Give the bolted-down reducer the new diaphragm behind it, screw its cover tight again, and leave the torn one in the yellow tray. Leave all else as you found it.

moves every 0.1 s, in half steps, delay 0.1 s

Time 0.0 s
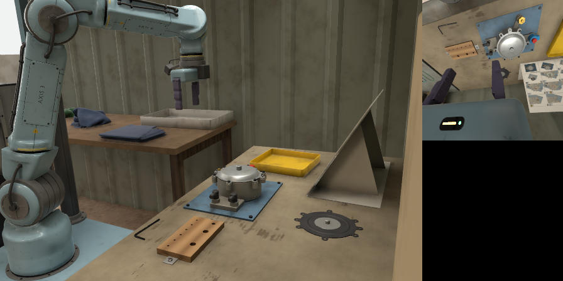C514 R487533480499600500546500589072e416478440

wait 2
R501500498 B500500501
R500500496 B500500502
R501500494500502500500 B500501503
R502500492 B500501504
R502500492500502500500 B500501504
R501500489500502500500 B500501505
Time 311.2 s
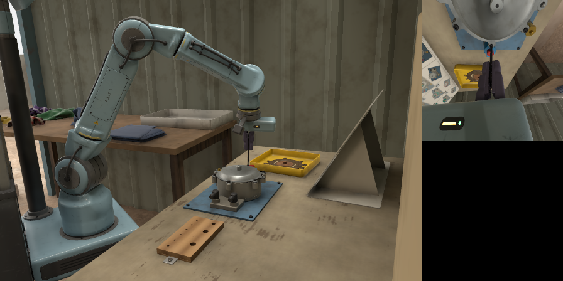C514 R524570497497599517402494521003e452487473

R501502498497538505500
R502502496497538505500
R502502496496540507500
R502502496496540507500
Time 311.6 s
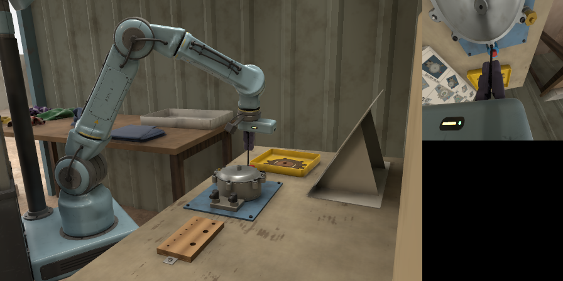C514 R524570497497599516412490547003e452487475

R501502498497538505500
R501502498496528505500
R501502498496518503500
R501502498496516503500
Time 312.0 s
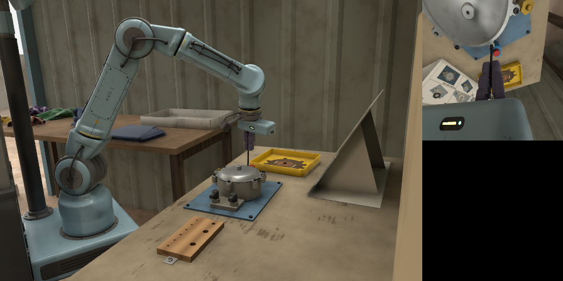C514 R524570497497599515426488566003e452487477

R501502498497516501500
R501502498497514501500
R501502498497514501500
R501502498495514502500
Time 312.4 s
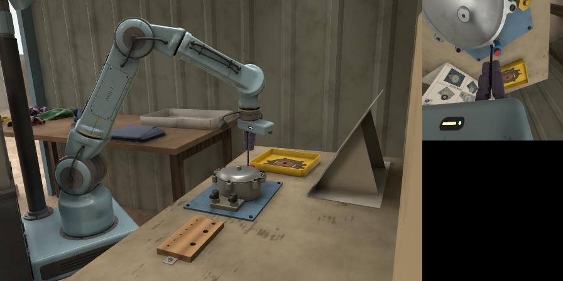C514 R524570497498599515433488573003e452487478

R502502501495516502500
R502502501495518502500
R500502500496518500500
R500502500494516499500
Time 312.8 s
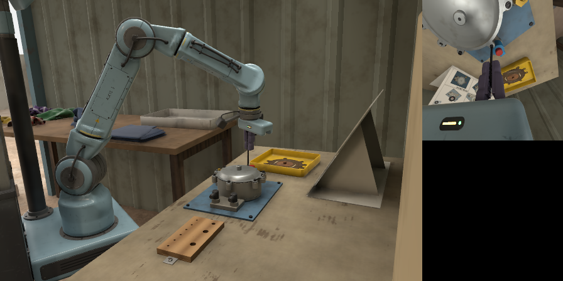C514 R524570498498599512442489580003e452487479

R501504503494516499500
R501504503495518502500
R501504503496518500500
R501504503496516500500
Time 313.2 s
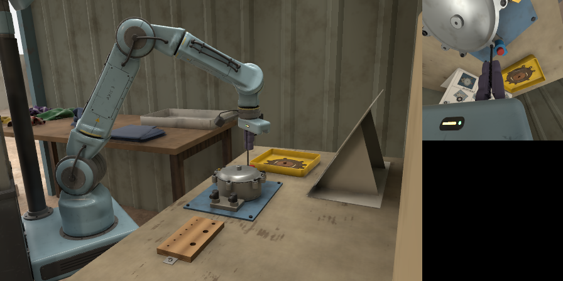C514 R524570498498600508451492587003e451486481

R501504503496516500500
R501504503496518500500
R501504503496518498500
R501504503496518498500
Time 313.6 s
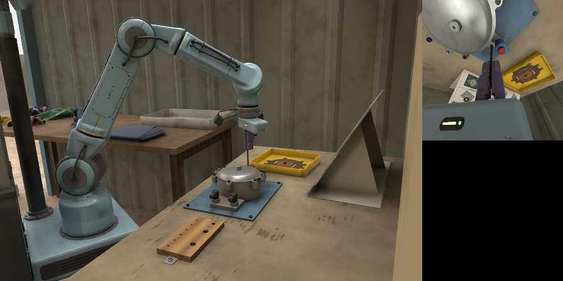C514 R524570499499600504461496592003e451486483

R501504503498518499500
R501506503498518499500
R501506503498518499500
R501506503498518499500
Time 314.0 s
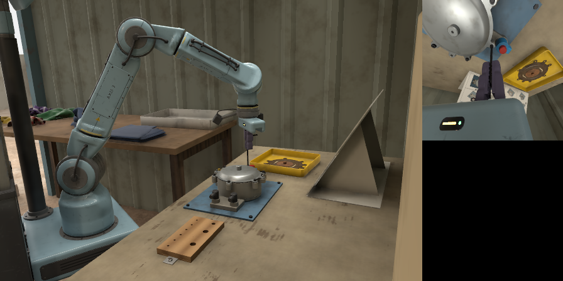C514 R524570499500600501474499596003e451486485

R501506503498518499500
R501506503498518499500
R501506503500520500500
R500500500500496500500
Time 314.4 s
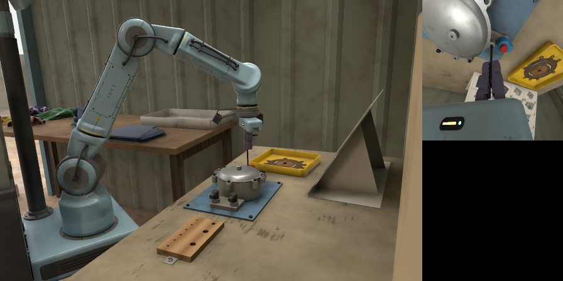C514 R524570499500600500484500599003e451486486

hold
hold
hold
hold
R500500500500498500500
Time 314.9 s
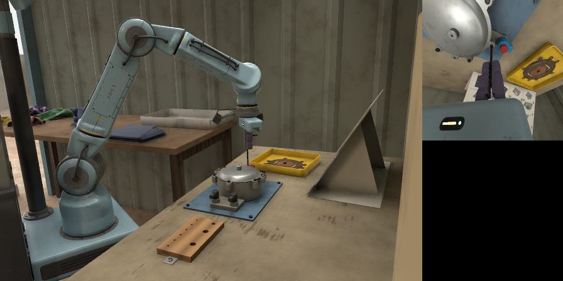C514 R524570499500600500480500598003e451486486

R500498500500494500500
R500492500500494500500
R498484499500492500500
R488474492501484498500
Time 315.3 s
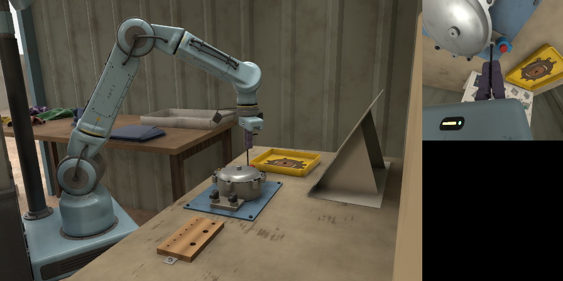C514 R524569499500600500475500597003e450486486

R474466481502472496500
R450474466504450493500
R431490455504432491500
R425498452507428490500
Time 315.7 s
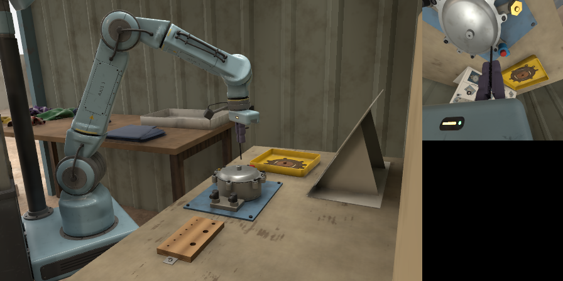C514 R516564494504600502449500586003e442482483

R429500454508430493500
R432504456507434495500
R443512466507446495500
R459520475506460496500
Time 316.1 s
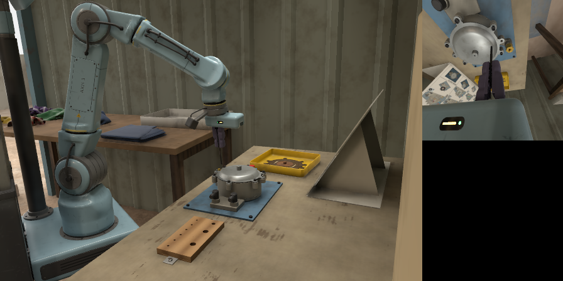C514 R501564484507599511414500551003e426477478

R480518486503476499500
R494508495
hold
hold
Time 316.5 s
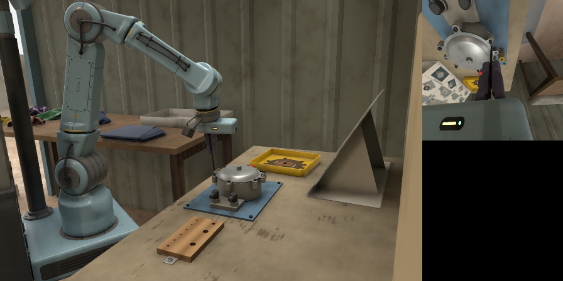C514 R497567482506599514407500538003e423476477

R501508498
R502516496
R502516496
R499510497
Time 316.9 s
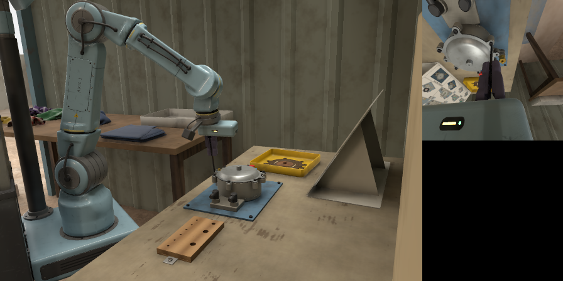C514 R497569481506599514407500538003e424476477

R498506495500504500500
R499506493501510503500
R498504495500522504500
R500504496500532504500
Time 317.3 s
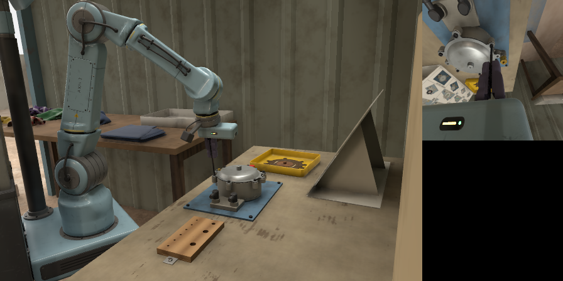C514 R497570481506599515410499543003e425476477

R499504497499536506500
R501504498501538507500
R499504497501538507500
R499504497501538507500
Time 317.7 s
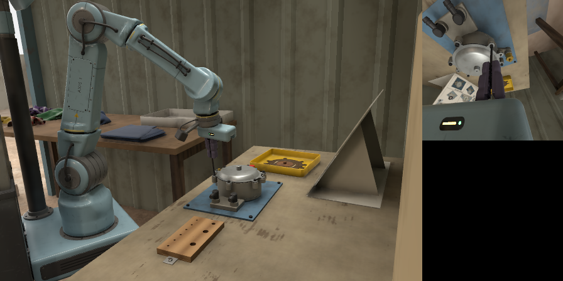C514 R497570480506599515425495565003e424477477

R499504497501538507500
R499504497501538507500
R499504497500538509500
R501502498500538509500
